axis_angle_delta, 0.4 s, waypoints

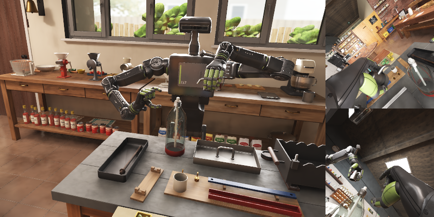R 419 -145 260, 48 87 9, -13 -2 99, 39, tips 15 9 124, 15 84 126, 6 43 74, -10 41 66, -21 39 59. L 441 79 333, 29 -10 -95, -90 31 -31, 35, tips 16 -19 125, 22 -69 126, 4 -68 125, -13 -62 122, -28 -63 109. Base. Camera 1383 10 540, -94 -13 -32, -15 99 4

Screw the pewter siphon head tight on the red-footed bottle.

right position: -0.3 -0.8 -1.3; rotation: 0.27 0.96 0.04 29.3; gripper: 4.0; thumb: 0.0 0.0 0.0; index: 0.0 0.0 0.0; middle: 0.0 0.0 0.0; ring: 0.0 0.1 0.0; little: 0.0 0.0 -0.1
left position: 0.1 0.1 0.0; gripper: 2.0; thumb: 0.4 -3.8 -1.3; index: -0.2 2.6 -0.9; middle: 0.2 1.4 -0.5; ring: 0.0 0.0 0.0; little: 0.0 0.0 0.0
base: 0.0 0.0 0.0
